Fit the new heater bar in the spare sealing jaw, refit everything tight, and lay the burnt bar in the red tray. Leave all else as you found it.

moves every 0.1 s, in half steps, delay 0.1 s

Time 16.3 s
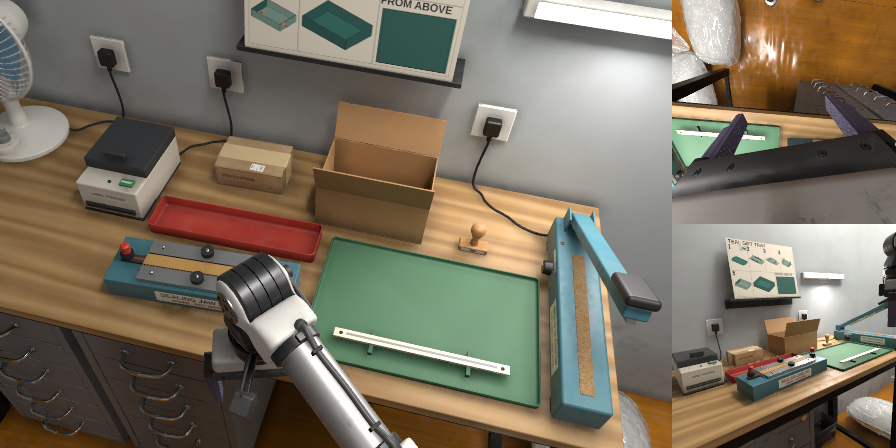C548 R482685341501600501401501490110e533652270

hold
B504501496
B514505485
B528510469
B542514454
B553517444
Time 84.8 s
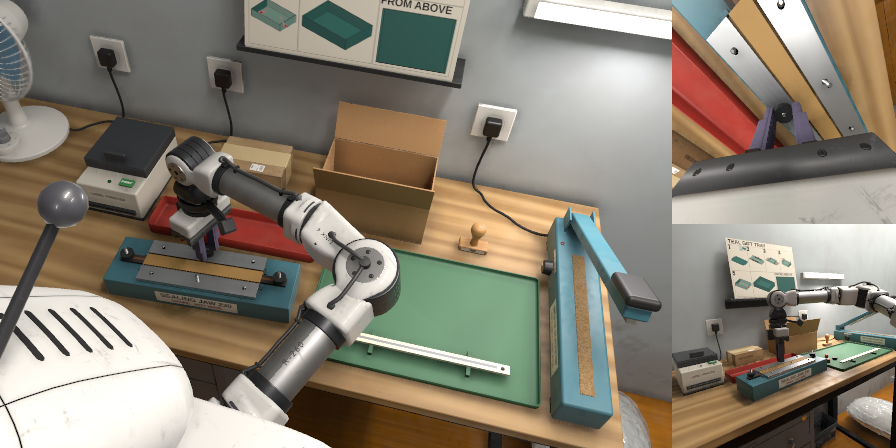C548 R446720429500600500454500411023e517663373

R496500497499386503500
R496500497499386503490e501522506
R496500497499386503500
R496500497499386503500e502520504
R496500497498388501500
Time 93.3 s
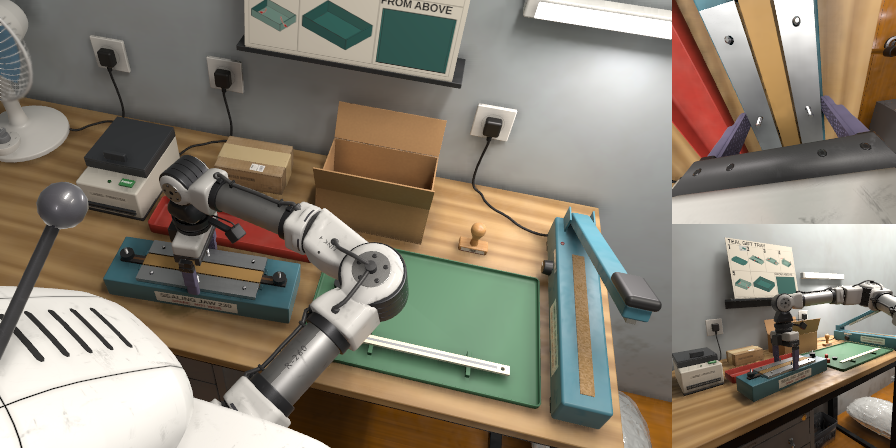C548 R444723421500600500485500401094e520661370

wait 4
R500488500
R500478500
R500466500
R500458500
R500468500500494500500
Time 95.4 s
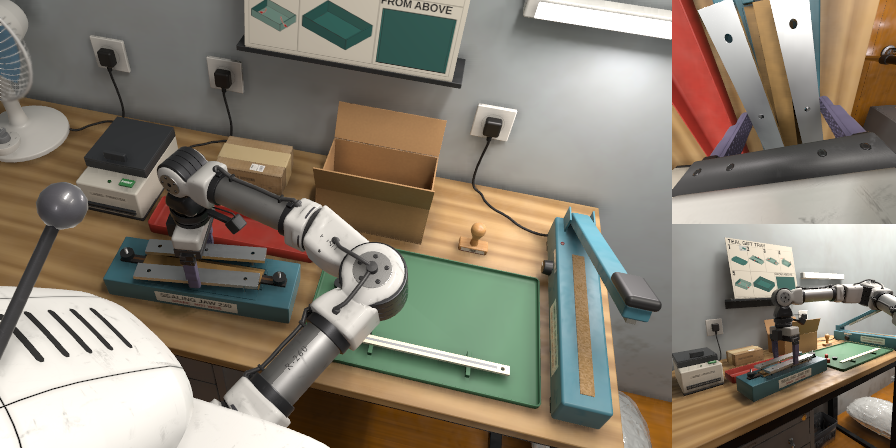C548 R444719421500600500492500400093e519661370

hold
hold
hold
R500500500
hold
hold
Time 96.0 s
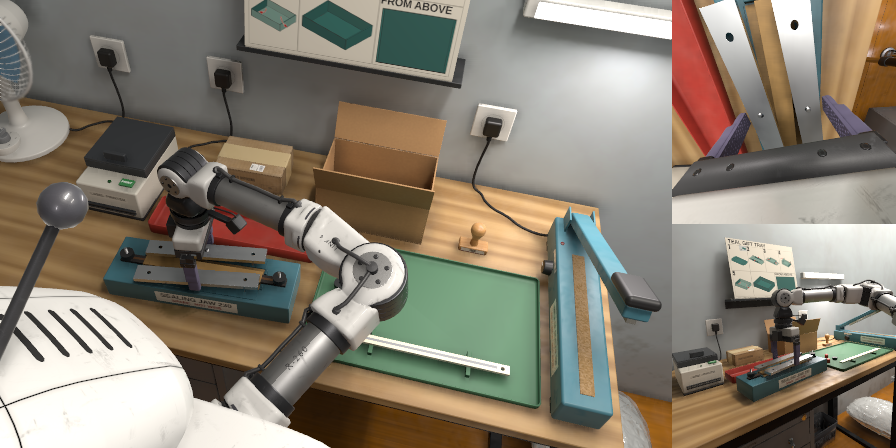C548 R444719422500600500494500400101e520661370

hold
R500490500
R503480496e499484494
R513472485
R521470471500502500460
R526480462500502500460
R526494462500500500460
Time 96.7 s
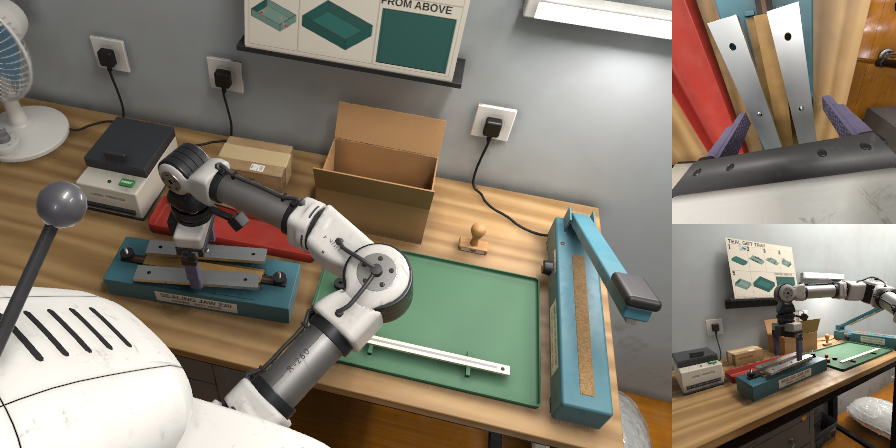C548 R446714419500600500494500400101e521658367

R519508475498500501460
R510512488498500501460
hold
hold
R500500500
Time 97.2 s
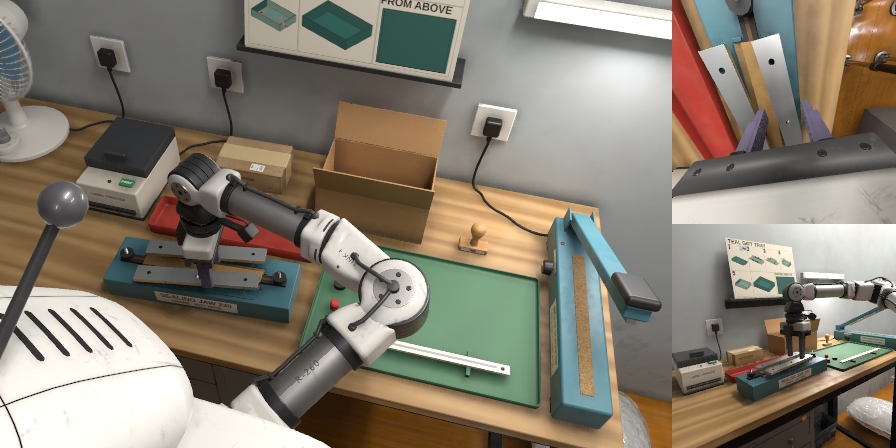C548 R450715413500600500493500400042e526659362

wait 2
R499510498500498500500
R499520498500496500500e500502500
R500524500
R501518502500498500481
R500510500500500500500
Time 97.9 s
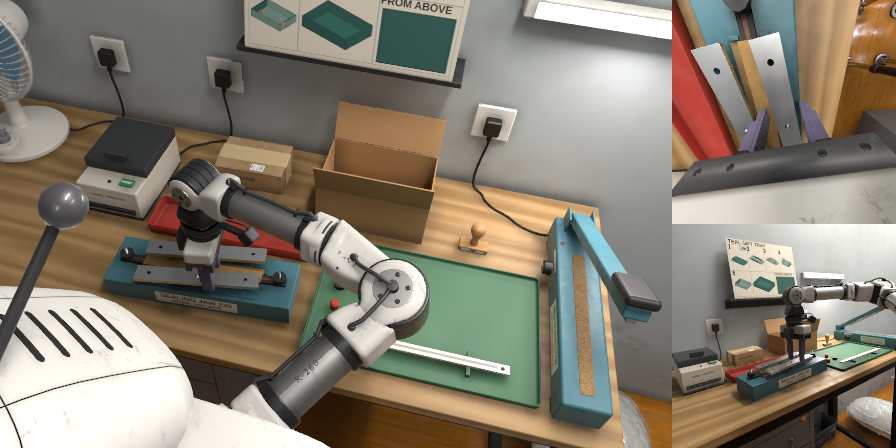C548 R450718413500600500495500400043e526660362

hold
hold
hold
hold
hold
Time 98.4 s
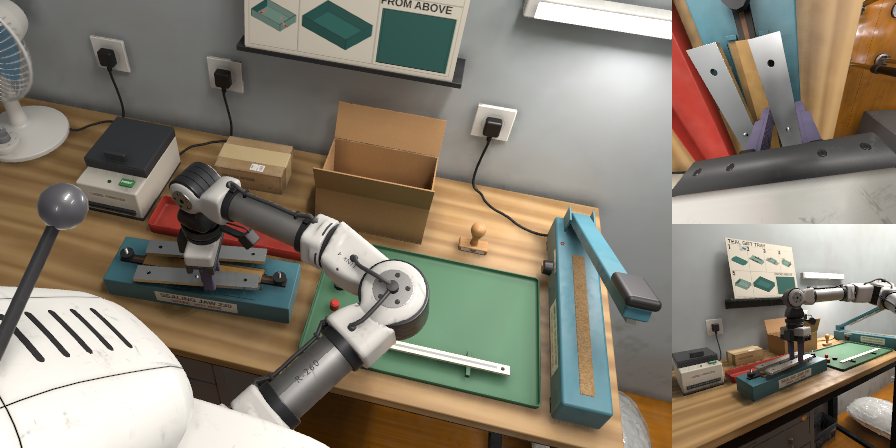C548 R450719413500600500495500400031e526660362

hold
R500486500500502500490
R503470501
R516452501
R538444499
R575452498e531488446
R604468497500502500500e543498429
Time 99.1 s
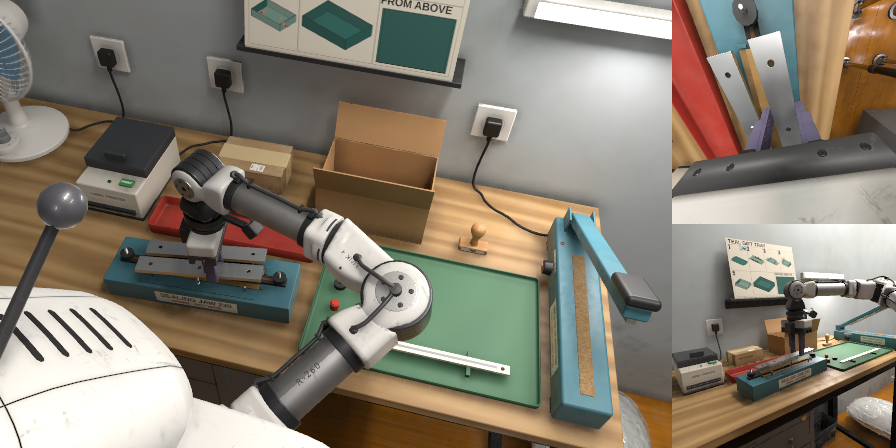C548 R454711413500600500494500400031e527658360

R620482498500504500500e546508423
R622490497500506500500e541514426
R622494497e536516428
R622496497500504500500e531518433
R622498497500506500500e526518440
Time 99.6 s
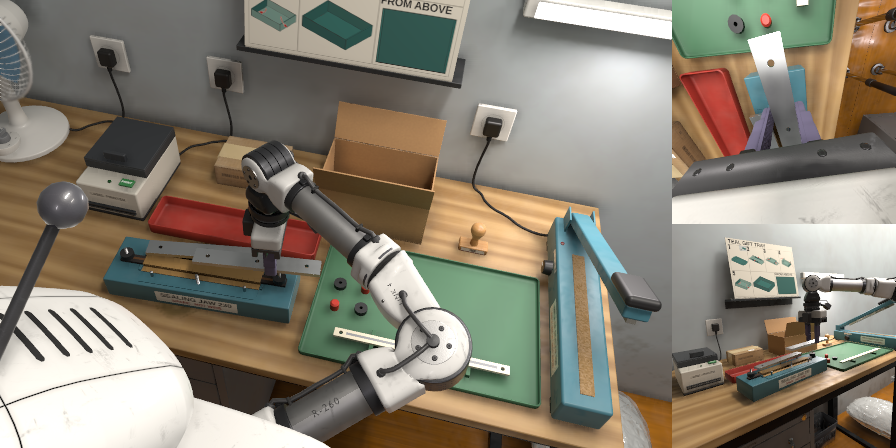C548 R482707413500600500491500400031e537660342

R622502497e521518445
R622504497500506500500e518518451
R622506497502506499500e514516457
R622506497e512516465
R622508497499504498500e508514471
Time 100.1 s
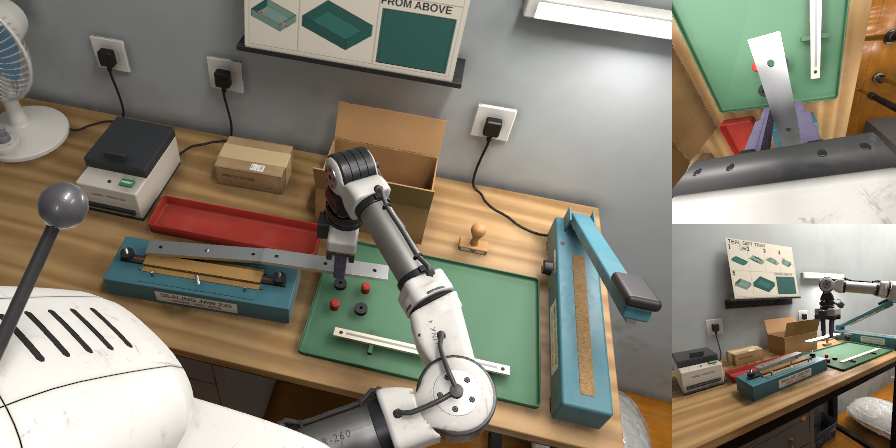C548 R513707413499600500487500401031e543665328

R622512497500506500500e507514479
R620514498500506500500e505514484
R620516498502506499500e504512491
R620520498e504514498
R620524498501504497500e503516505
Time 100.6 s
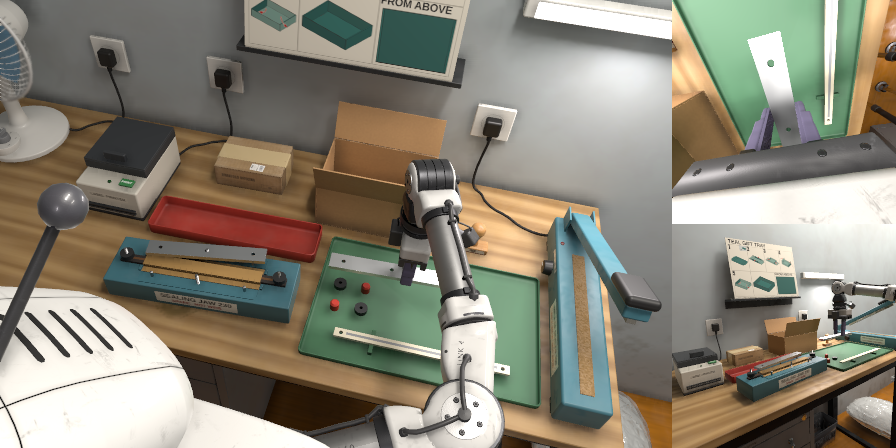C548 R543710413499600500483500402031e545668323

R618530499499504498500e501520515
R614538501500504500500e499522521
R607546500502504499500e500524522
R591562499e502532526
R570572501501502497500e501534524
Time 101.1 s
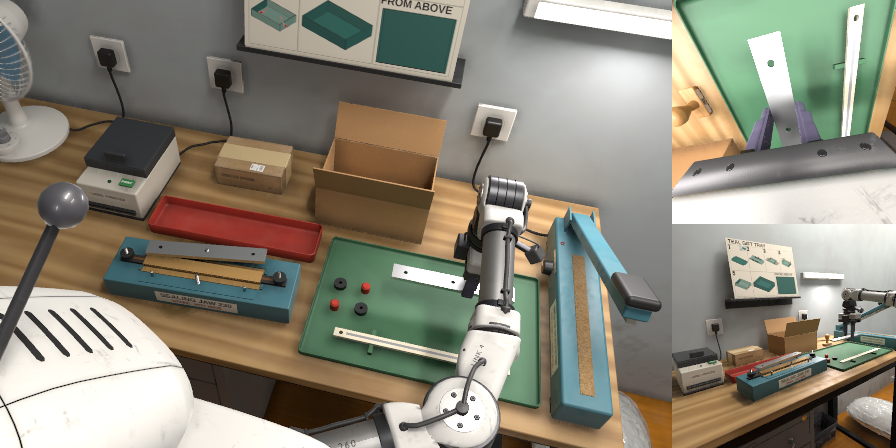C548 R573719412499600500479500402031e545674327

R539572503
R514562502
R499546503
R498532501
R498516501
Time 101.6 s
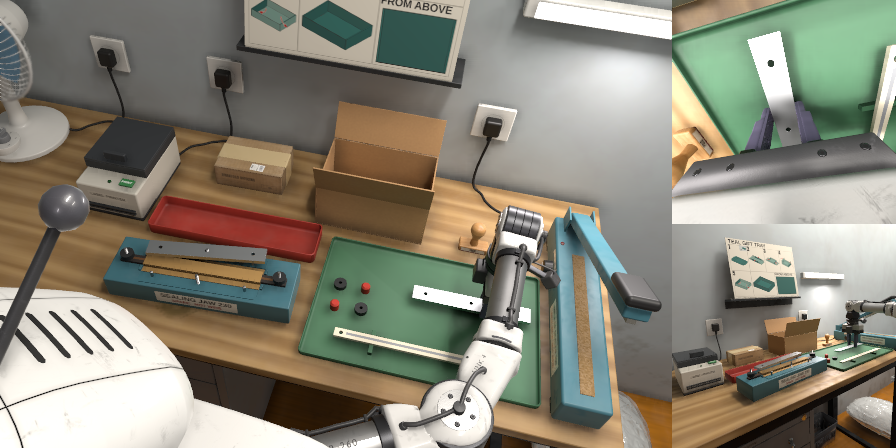C548 R583735412500600500478500402031e545682329

hold
hold
R498506501498500501510
hold
R498504501
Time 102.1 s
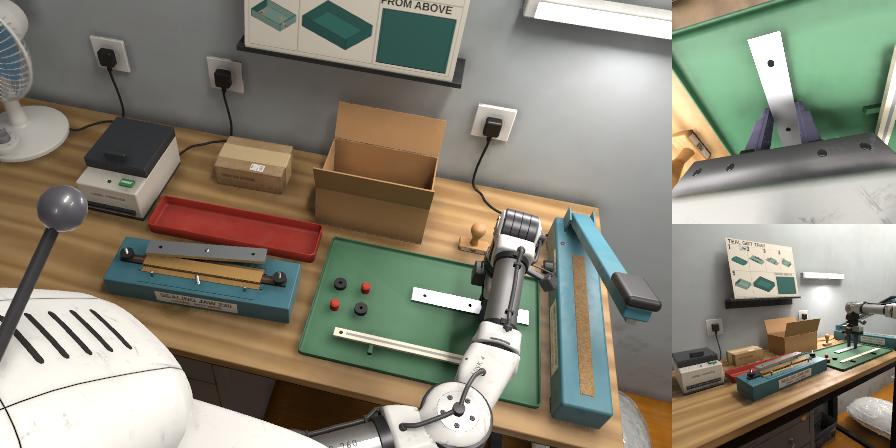C548 R583736412500600500478500402031e545683329

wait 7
R499502503
hold
hold
hold
R500488500
R498474501
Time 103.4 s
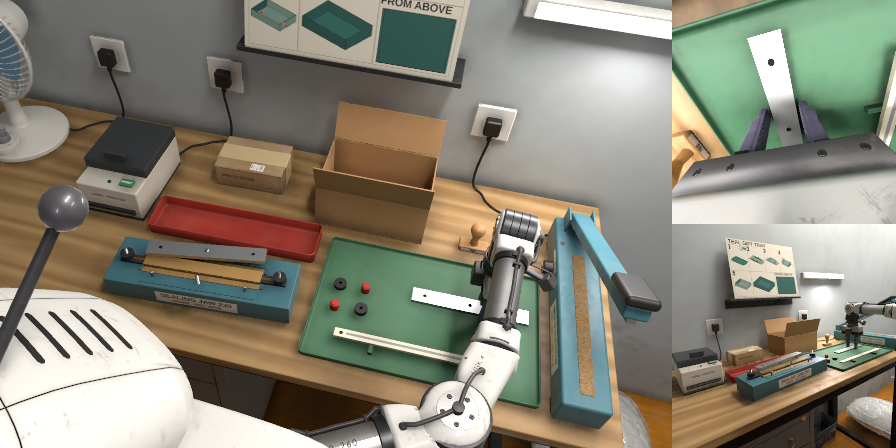C548 R582736413500600500478500402041e545683330

R492448502
R481430503e496458497
R453422505500498500500
R427426510
R403440513500496500500
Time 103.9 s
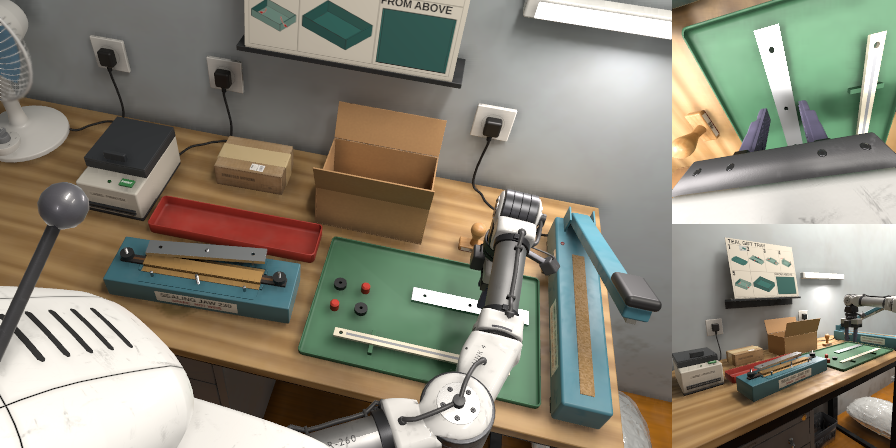C548 R578723413500600500479500402041e545676329

R394452515501496502500e498474492
R389464515501496502500e497476495
R387470516499496503500e495478503
R386474517498496501500e495486512
R384478518500496500500e494486514
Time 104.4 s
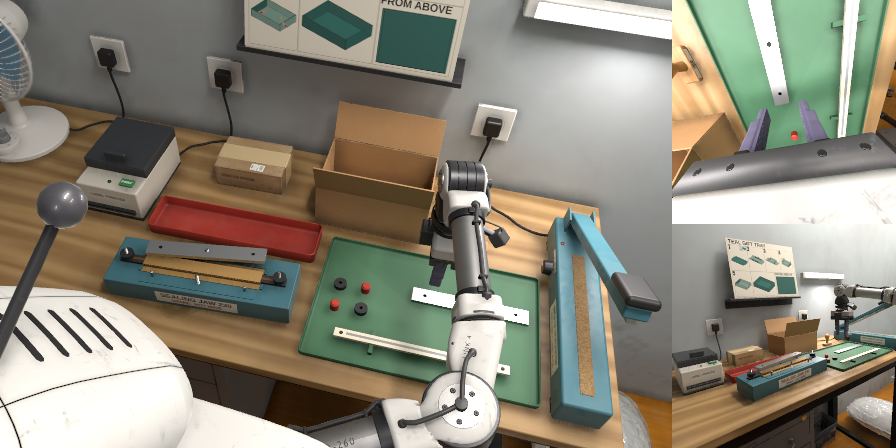C548 R552712416500600500482500402041e544669327

R383484516500496500500e493486521
R383486516501494502500e491486527
R384488518499494503500e488488535
R386490517e487490540
R383494516498496501500e484488544
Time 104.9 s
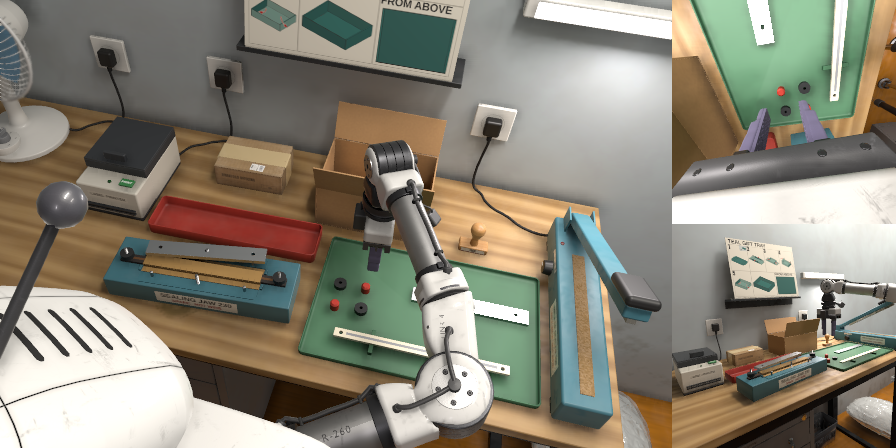C548 R523707420500600500486500401041e542666333

R383496516500496500500e481486547
R383498516500494500500e477486552
R383500516e474488555
R384502518501496502500e470490560
R384504518501496502500e467492564
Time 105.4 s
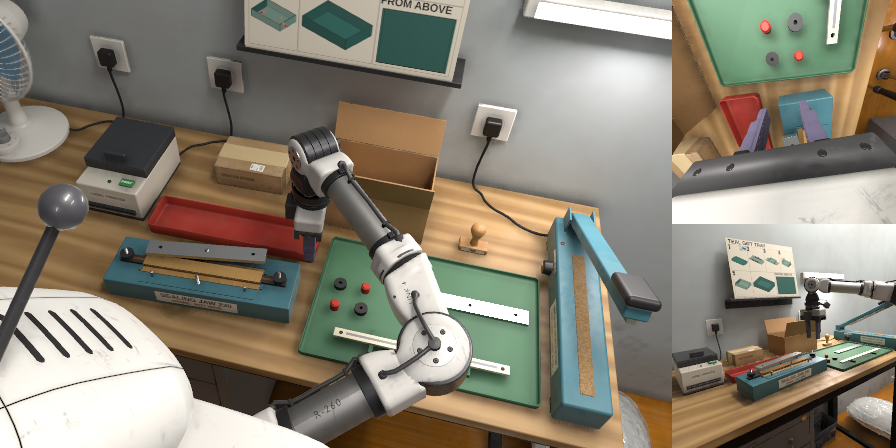C548 R493707424501600500490500401041e537662345

R385508515500496500500e462494566
R386512514500496500500e457492566
R395516514e456500564
R406518514e459502556
R425522511e465504547
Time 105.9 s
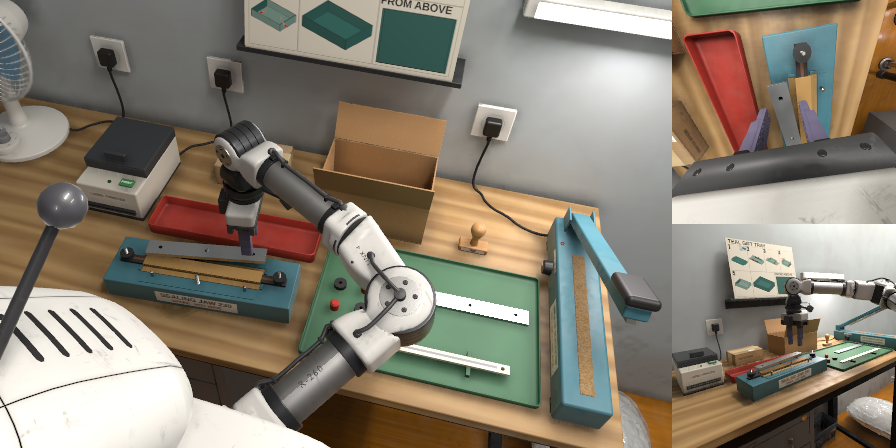C548 R465709427501600500493500400041e527660361

R445526507500498500500e474506533
R469524505e486510521
R486520503e496510509
R496512502
hold
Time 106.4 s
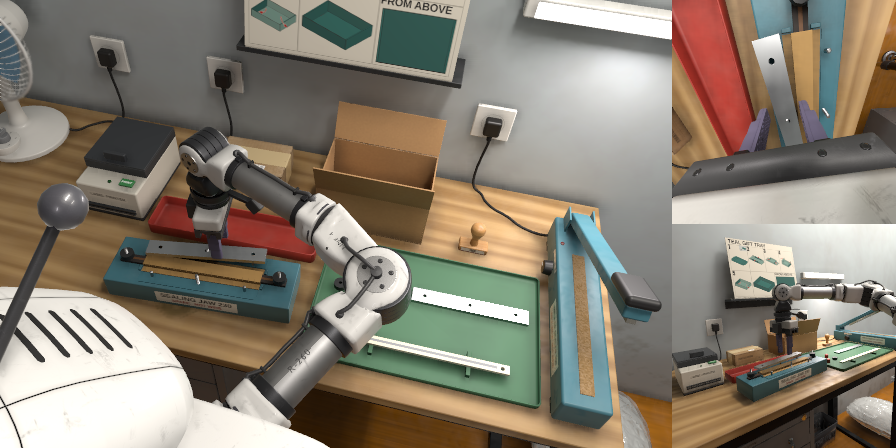C548 R452714429501600500493500400041e521662369

hold
hold
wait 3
R502500499
hold
hold
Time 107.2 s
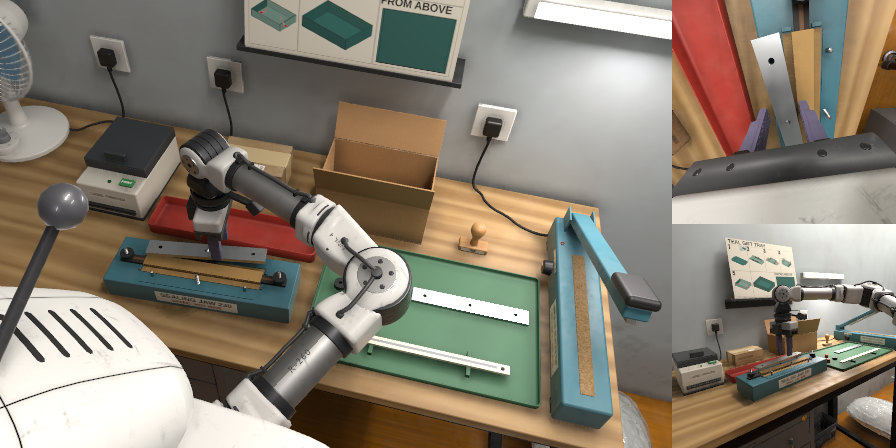C548 R452715429500600500493500400041e521662369

hold
R502508499
R502518499500498500500
R502522499
R500518500500498500483
R500510500
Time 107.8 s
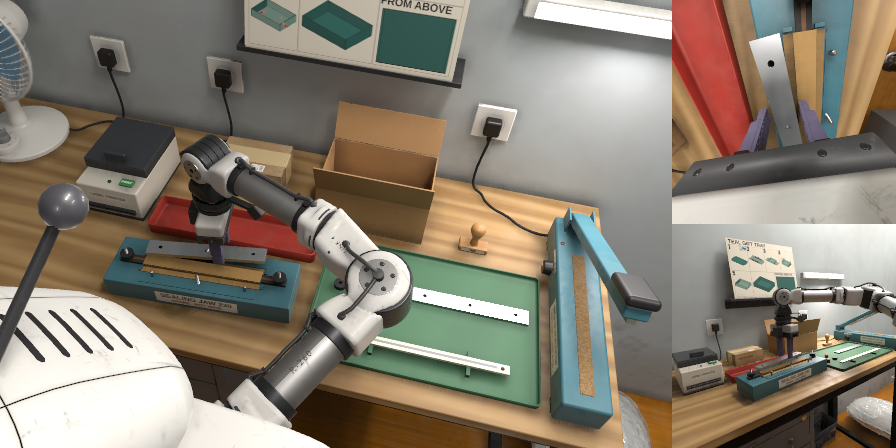C548 R453718429500600500494500400041e521664369

hold
R500502500500502500500
hold
hold
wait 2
R500486500500500500490
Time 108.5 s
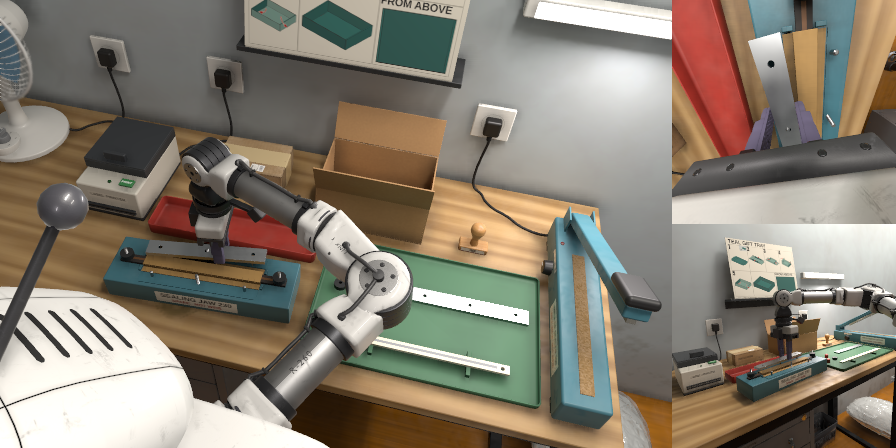C548 R453719429500600500494500400031e522665369

R502470499
R509448500e499472489
R522436500e504468482
R560444499e522478464
R595462497499502503500e540494446
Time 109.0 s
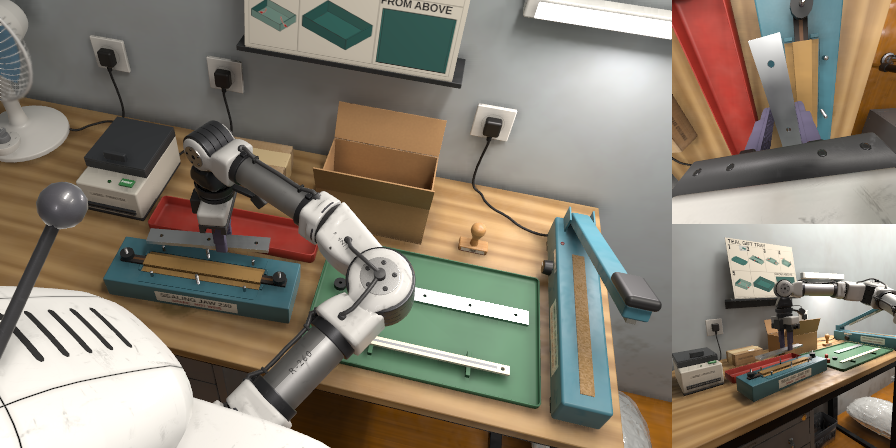C548 R456709429500600500494500400031e522660368

R617480497499504503500e547506438
R620486498500506500500e542506441
R619492496e538508443
R621496495500504500500e535510444
R622500497500506500500e530512449
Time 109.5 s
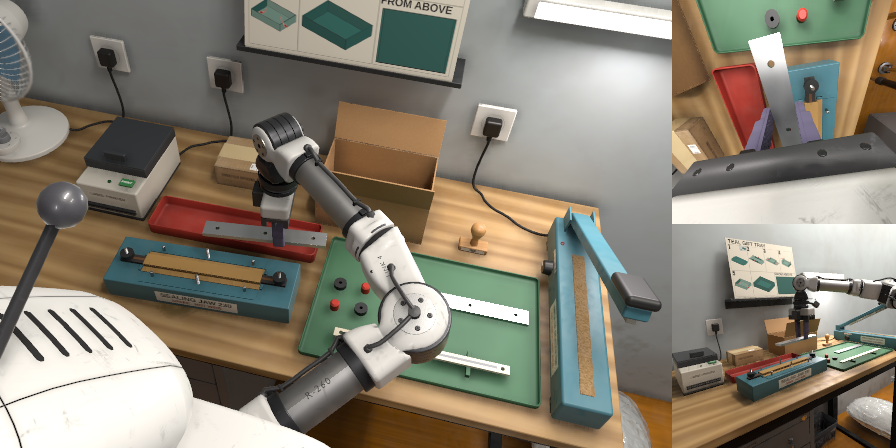C548 R485705428500600500491500400031e532661354

R622502497500506500500e526512453
R621504495e521510458
R621506495500504500500e518512464
R620508498500506500500e514512470
R620510498500506500500e512514476
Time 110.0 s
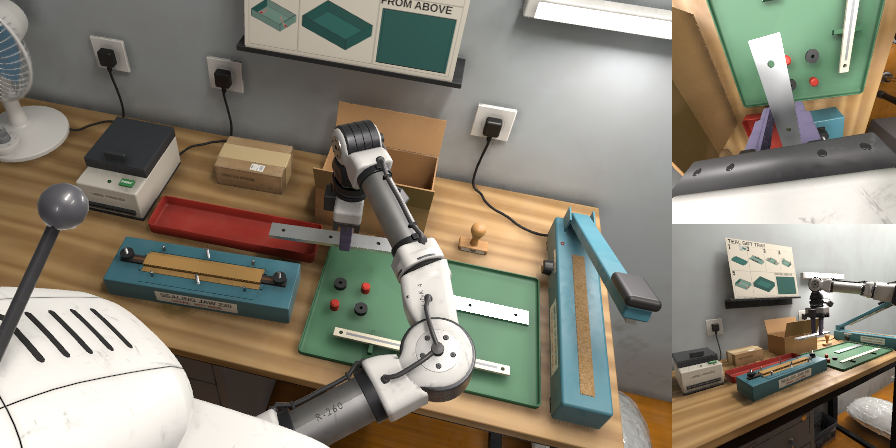C548 R515706428499600500487500401031e538664342

R619512496501506497500e511512481
R621514495e509516487
R619518496500504500500e505516493
R619524496500506500500e503516501
R617528497e501516511
